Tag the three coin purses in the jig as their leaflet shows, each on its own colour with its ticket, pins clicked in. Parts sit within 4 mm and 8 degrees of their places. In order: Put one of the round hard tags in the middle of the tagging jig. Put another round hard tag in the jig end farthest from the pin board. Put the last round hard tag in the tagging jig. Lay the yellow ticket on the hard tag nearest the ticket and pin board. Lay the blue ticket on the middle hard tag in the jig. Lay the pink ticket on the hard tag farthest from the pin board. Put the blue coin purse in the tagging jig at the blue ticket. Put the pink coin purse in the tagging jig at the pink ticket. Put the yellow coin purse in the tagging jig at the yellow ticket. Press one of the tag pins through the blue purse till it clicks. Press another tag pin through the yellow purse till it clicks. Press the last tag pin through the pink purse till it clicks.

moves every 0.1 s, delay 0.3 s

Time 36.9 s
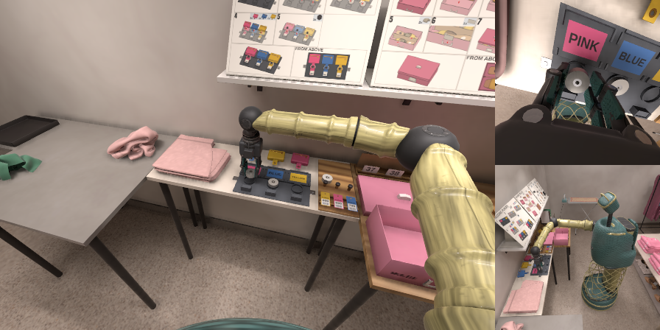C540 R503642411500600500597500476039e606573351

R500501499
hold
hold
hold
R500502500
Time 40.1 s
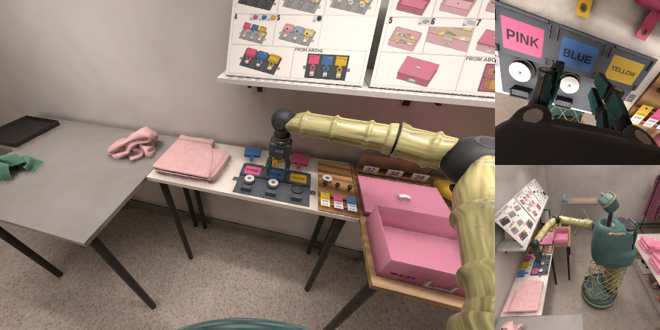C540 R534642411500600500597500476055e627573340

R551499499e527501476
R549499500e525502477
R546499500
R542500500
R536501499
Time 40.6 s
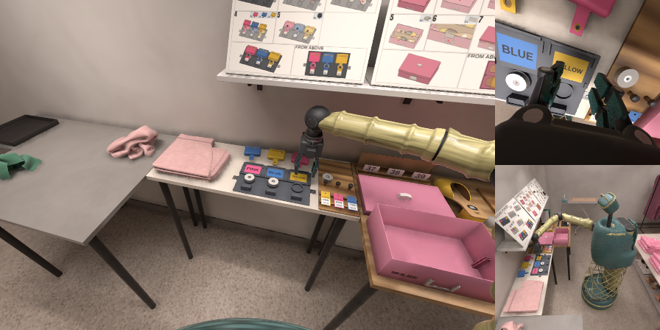C540 R562640411500600500597500476055e644572326

R529500500
R522501500
R514502500
R506504500
R502504500
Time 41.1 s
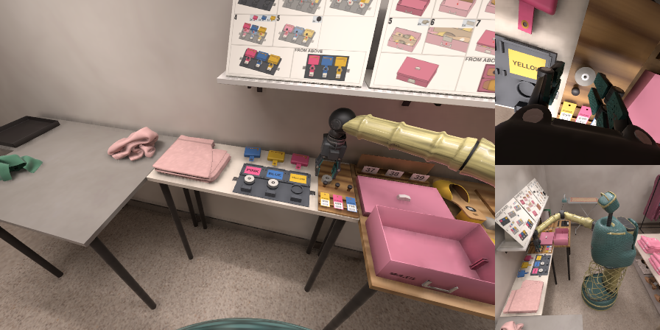C540 R583642411500600500597500476055e654574316

hold
R499500500500501500500
hold
hold
R499499500
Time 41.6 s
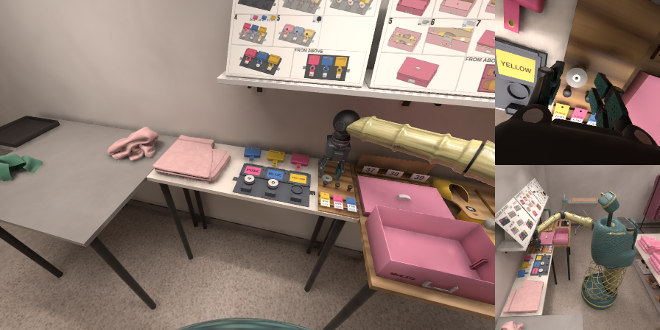C540 R586644411500600500597500475055e655574314

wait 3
R499503499
R499507498
R499510499
R500511499
R500509499
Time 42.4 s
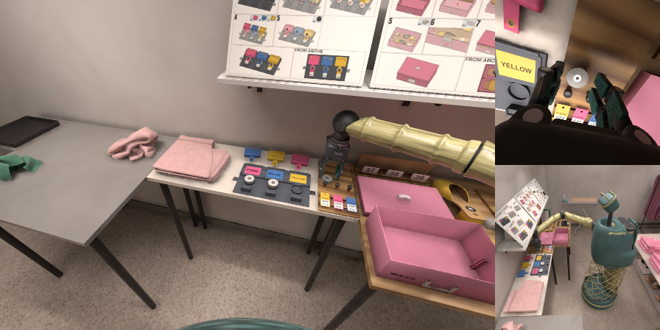C540 R585645411500600500597500475055e655574314

R500505499
R500502500
hold
R500500500500500500480
hold
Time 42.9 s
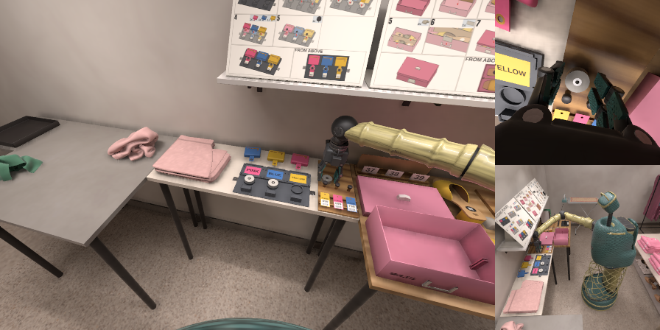C540 R585649411500600500597500475055e655576314

hold
hold
hold
R499499500500500500494
hold
hold
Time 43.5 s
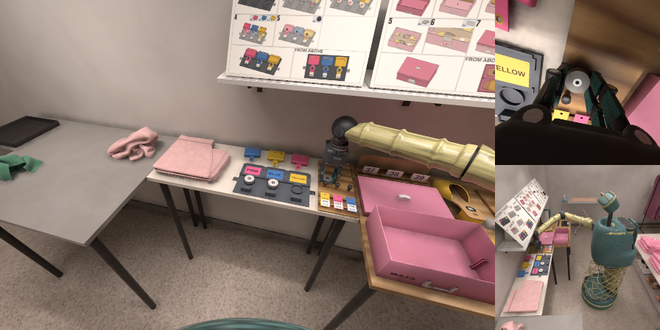C540 R586650411500600500597500475039e655576314

hold
R499494499
R498486499
R490478496
R478474493
R464481488e492493509
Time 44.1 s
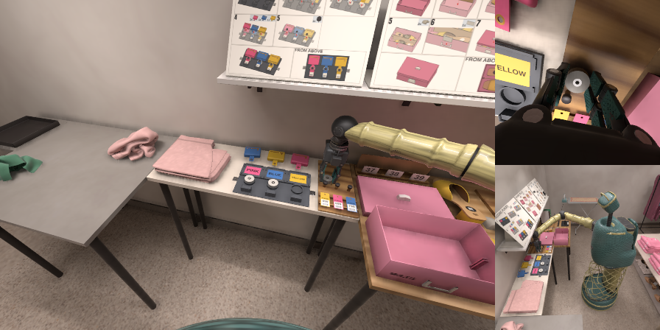C540 R585649410500600500597500475039e655576314

R455493484e487499515
R453499483e486500515
R455500484e487499514
R462503486e488502513
R469504490e487501513
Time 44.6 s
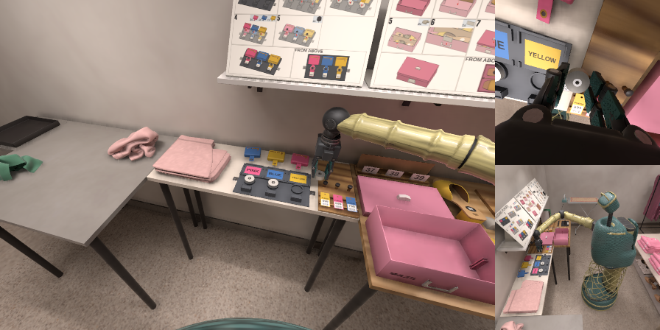C540 R571640406500600500597500475039e652572318

R478513492
R488515496
R495511498
R498508499
R499503500
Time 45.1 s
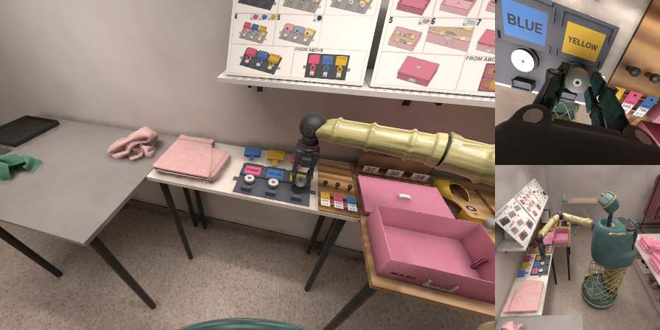C540 R553642399500600500597500475039e646572324

R500501500
hold
hold
hold
R501502500
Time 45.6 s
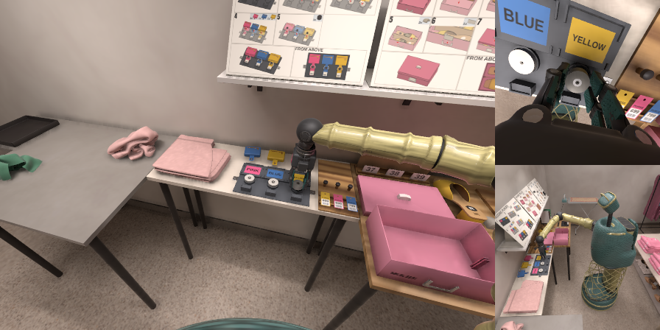C540 R551645399500600500597500475039e645573325

R501504500
R501505500
R500505500
R499505500
R499505499
R500505499
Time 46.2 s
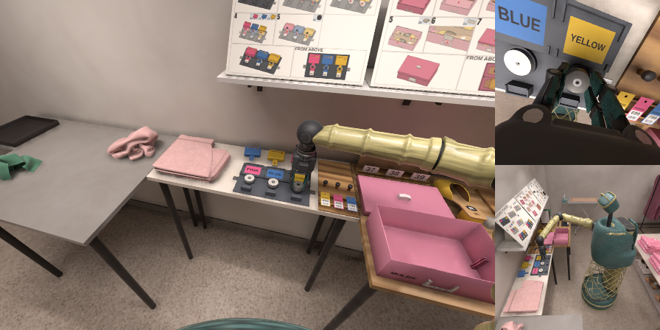C540 R552647399500600500597500475039e645574325

R500504500
hold
hold
R500501500500500500516
hold
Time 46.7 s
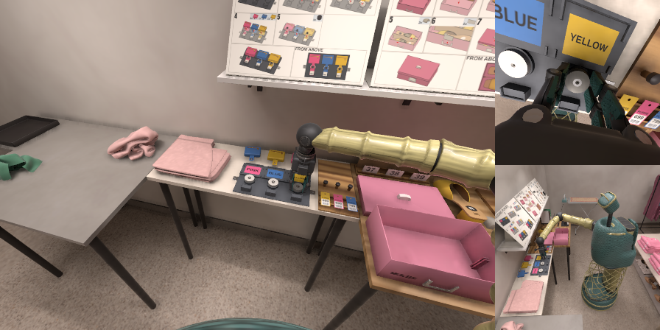C540 R552650399500600500597500475039e645575325

hold
hold
R499498500
R499493500
R501486499
R510479494503500499500
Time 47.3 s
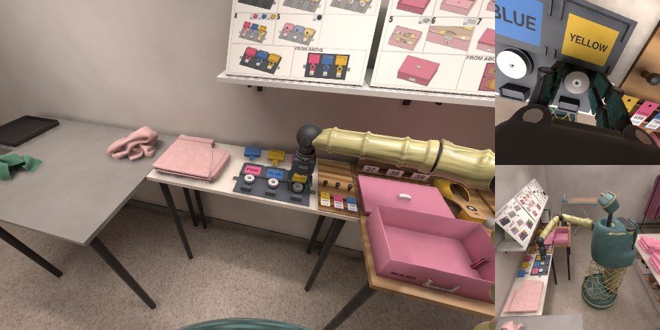C540 R552650399500600500597500475055e645575325

R520476488506500498500e520491479
R531484481509500497500e529496468
R538493478511500497486
R537498479510499497500
R530500482508499498500
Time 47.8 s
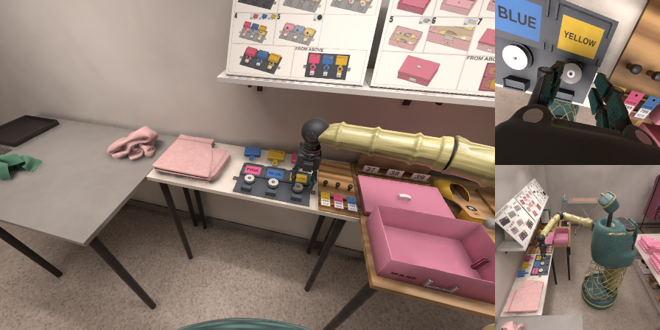C540 R556642396501600505597500475055e650571320

R521506488506500498500
R514510492504501499500
R508511496
R503508498
hold
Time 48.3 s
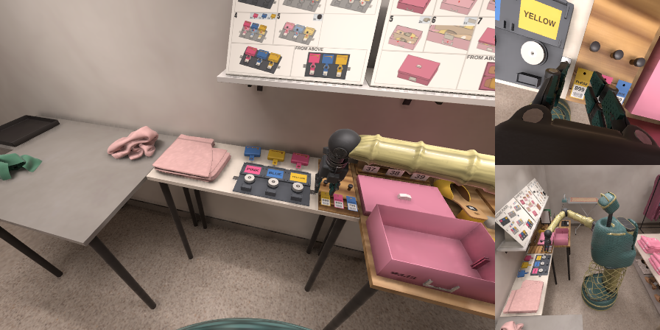C540 R574641386505597522597500475041e665571301

hold
hold
R499500500
hold
R498500500
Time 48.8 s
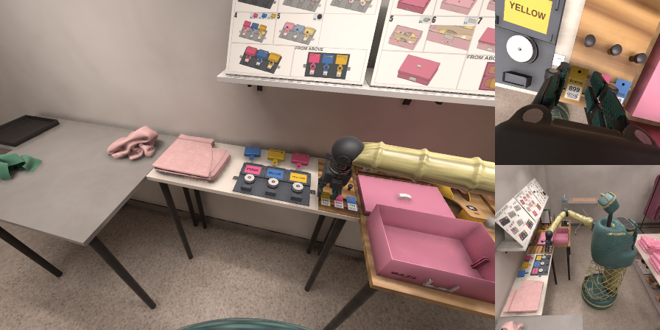C540 R576644385506597523597500475041e666572299

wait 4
R500500500
R501500500
hold
hold
hold
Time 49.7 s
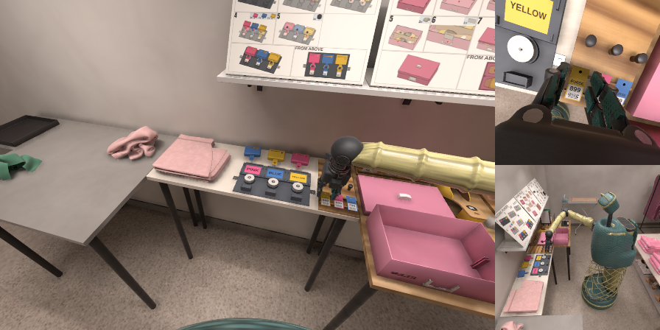C540 R575644385506597523597500475041e666572299

R500504499
R500509499
R500510500
R500507500
hold
R499501499
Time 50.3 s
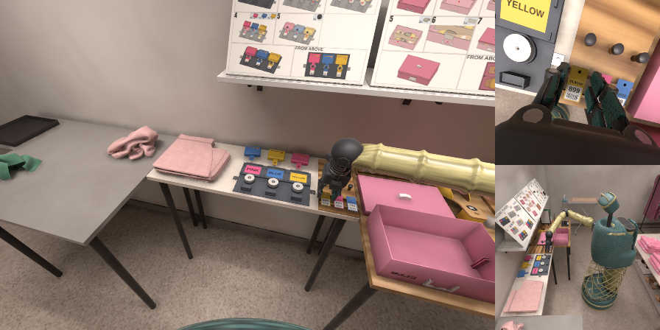C540 R576646385506597523597500475041e666573299

R499500500500500500490
hold
hold
hold
hold
